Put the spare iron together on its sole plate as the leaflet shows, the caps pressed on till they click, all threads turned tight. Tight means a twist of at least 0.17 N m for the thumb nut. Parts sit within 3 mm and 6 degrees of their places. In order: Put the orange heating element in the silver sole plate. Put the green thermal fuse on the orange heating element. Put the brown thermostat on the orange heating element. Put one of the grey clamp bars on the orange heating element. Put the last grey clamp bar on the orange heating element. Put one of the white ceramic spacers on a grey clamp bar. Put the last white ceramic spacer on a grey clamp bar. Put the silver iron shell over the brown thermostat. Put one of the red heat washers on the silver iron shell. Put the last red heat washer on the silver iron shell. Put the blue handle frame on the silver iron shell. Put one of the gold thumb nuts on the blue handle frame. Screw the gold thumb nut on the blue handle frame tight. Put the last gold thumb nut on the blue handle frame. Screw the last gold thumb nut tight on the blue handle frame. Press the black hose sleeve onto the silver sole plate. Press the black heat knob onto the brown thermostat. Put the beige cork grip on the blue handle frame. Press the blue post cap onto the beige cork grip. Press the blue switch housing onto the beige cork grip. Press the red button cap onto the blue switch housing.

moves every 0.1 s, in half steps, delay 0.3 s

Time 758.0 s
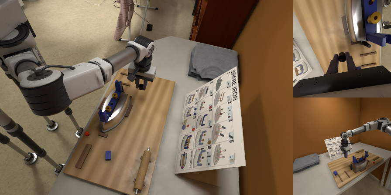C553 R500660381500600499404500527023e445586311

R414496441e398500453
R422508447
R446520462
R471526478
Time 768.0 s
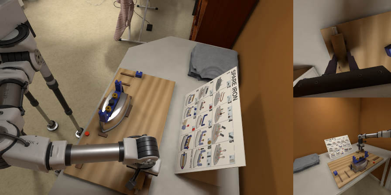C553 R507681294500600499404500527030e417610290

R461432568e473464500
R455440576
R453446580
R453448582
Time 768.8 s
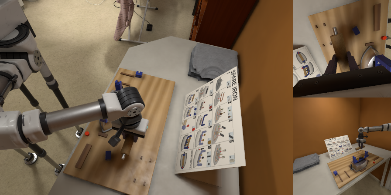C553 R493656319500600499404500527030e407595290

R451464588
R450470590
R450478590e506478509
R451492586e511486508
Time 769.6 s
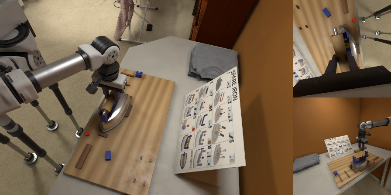C553 R473644354500600499404500528030e405582294

R499508502
hold
hold
hold
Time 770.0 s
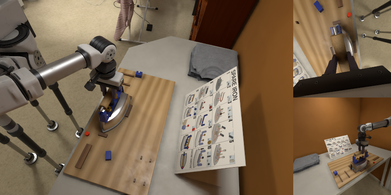C553 R470649359499600499404499528030e407582295

R500502500
hold
R500506500
R501510498499500502500
R500512500
R500512500
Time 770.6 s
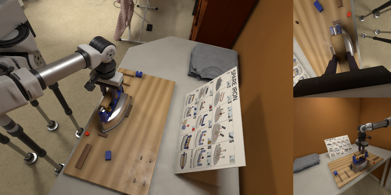C553 R470649359499600499404500528030e407582295

R500512500
R500512500
R500512500
R500510500
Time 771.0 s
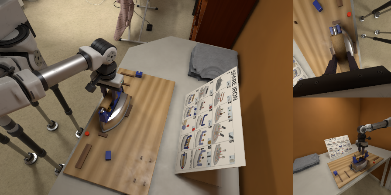C553 R470651359499600499404499528030e408583295

R500510500
hold
hold
R500500500
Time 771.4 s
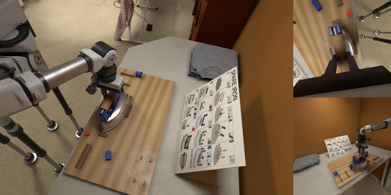C553 R470654359499600499404499528030e409584295

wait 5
R500500500498500499510
R500500500498500499509
hold
hold
hold
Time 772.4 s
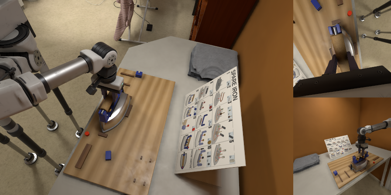C553 R470654359499600499404499528030e409584294

hold
R498494499500500500508
R500478497500498500500e496500499
R500460490500488500500e494522491
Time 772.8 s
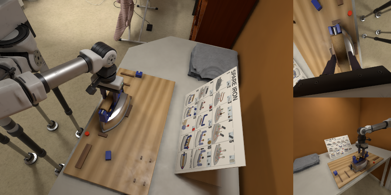C553 R470654359499600499404500528039e409584294

R502446471500468500500e486538482
R502446454500450500500e476538482
R502464441499438502500
R501486438499430502500e465528486
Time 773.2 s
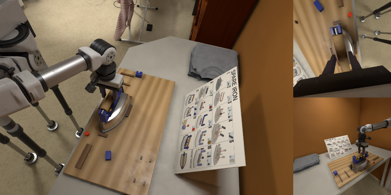C553 R470650358499600498403500524039e408585294

R502504437499428502500e464530485
R502514437500428500500e468540486
R502522437500430500500e472554484
R504528435500430500500e471546488
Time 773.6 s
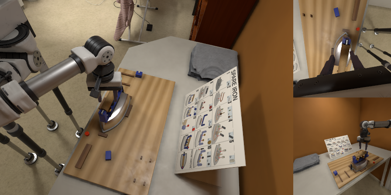C553 R470642348499600498401499484047e402592290

R502532437500428500500e470534493
R502536437500428500500
R502542437500428500500
R502548437500430500500
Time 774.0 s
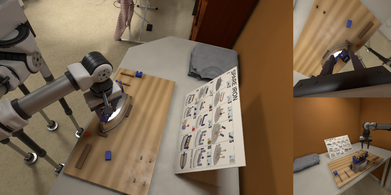C553 R471646335500600499421499438047e395602287

R501554436498430499500
R501560438498430499500
R500568443500436500500
R502566454500448500500
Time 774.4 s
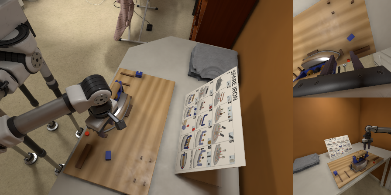C553 R471655322500600500461500408047e389610286

R502554471500468500500
R500536487498484499500
hold
R500504500
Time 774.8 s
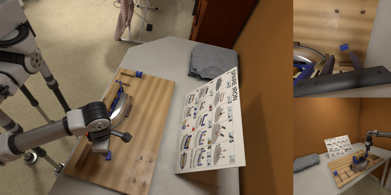C553 R472668310500600501504501400047e385619286

hold
hold
hold
R500512500
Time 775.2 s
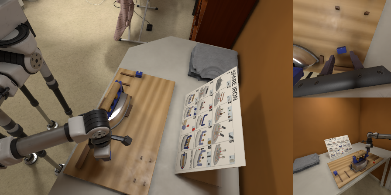C553 R472673309500600500511500401047e384622286

R502524501
R502542501
R502550501
R502544501
R500530500
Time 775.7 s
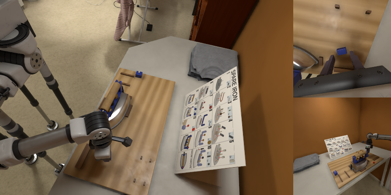C553 R472676309500600500511500401047e384623286

R500514500
R500506500
hold
hold
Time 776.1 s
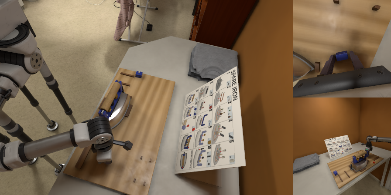C553 R472684309500600500511500401047e384627286

R500500500500500500477
hold
hold
hold
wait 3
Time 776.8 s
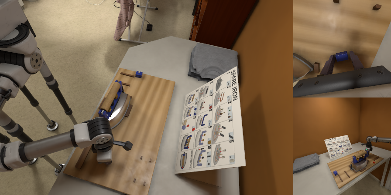C553 R472684309500600500511500401042e384627286

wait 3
R500482500e500500500
R499460502
R500430510500496500500
R500408520500490500500
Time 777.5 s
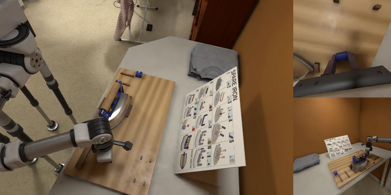C553 R472684309500600500511500401034e384627286

R504396535500482500500
R503400550502476501500e524426501
R505408566500470503500e530416503
R504418581499464502500
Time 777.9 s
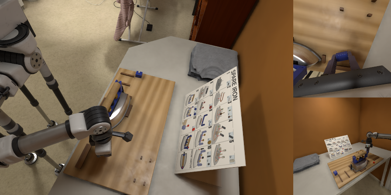C553 R472669312501600500515500401034e385622286

R504430591500458500500
R505442596502454501500e548436513
R508452603502452501500e557436518
R507460610500450500500e568452519
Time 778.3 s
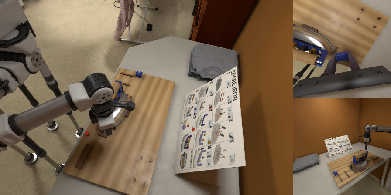C553 R473650326500600499537499407034e392607286

R506474612502448501500
R506482612502446501500
R508494613502446501500
R506504615500448500500
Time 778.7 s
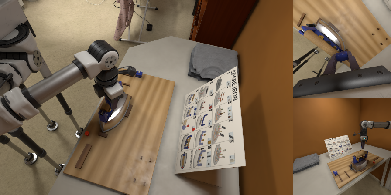C553 R474641347500600499567500425034e404596289

R507518608500452500500
R506530592503456500500
R504536561503470500500
R502534531500486500500
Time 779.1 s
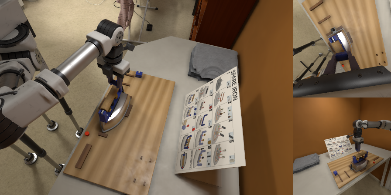C553 R476640370499600499589500455034e423593295

R500522513500496500500
hold
hold
hold
